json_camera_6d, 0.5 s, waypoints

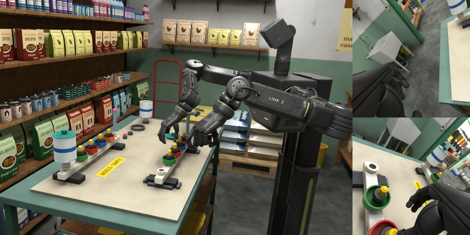R -30 98 1315, -6 97 24, -89 6 -45, 39, tips 11 12 105, 20 63 105, 6 63 105, -9 33 55, -18 33 50. L 76 93 904, -5 96 28, 91 -8 41, 28, tips 13 -11 90, 13 -67 92, 5 -37 62, -9 -34 55, -18 -33 50. Base. Camera 598, 5 -96 -28
{"right": {"position": [-0.030, 0.098, 1.315], "rotation": [0.447, 0.244, -0.860, -0.893, 0.059, -0.447], "gripper": 0.039, "thumb": [0.011, 0.012, 0.105], "index": [0.020, 0.063, 0.105], "middle": [0.006, 0.063, 0.105], "ring": [-0.009, 0.033, 0.055], "little": [-0.018, 0.033, 0.050]}, "left": {"position": [0.076, 0.093, 0.904], "rotation": [-0.411, -0.276, 0.869, 0.910, -0.077, 0.406], "gripper": 0.028, "thumb": [0.013, -0.011, 0.090], "index": [0.013, -0.067, 0.092], "middle": [0.005, -0.037, 0.062], "ring": [-0.009, -0.034, 0.055], "little": [-0.018, -0.033, 0.050]}, "base": [0.000, 0.000, 0.000]}

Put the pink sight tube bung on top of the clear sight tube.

{"right": {"position": [-0.142, 0.062, 1.465], "rotation": [0.230, 0.270, -0.935, -0.971, -0.007, -0.241], "gripper": 0.036, "thumb": [0.013, 0.014, 0.104], "index": [0.020, 0.063, 0.105], "middle": [0.006, 0.063, 0.105], "ring": [-0.009, 0.033, 0.055], "little": [-0.018, 0.033, 0.050]}, "left": {"position": [0.078, 0.092, 0.904], "rotation": [-0.411, -0.275, 0.869, 0.910, -0.075, 0.407], "gripper": 0.029, "thumb": [0.012, -0.011, 0.090], "index": [0.013, -0.068, 0.092], "middle": [0.005, -0.037, 0.062], "ring": [-0.009, -0.034, 0.055], "little": [-0.018, -0.033, 0.049]}, "base": [0.000, 0.000, 0.000]}
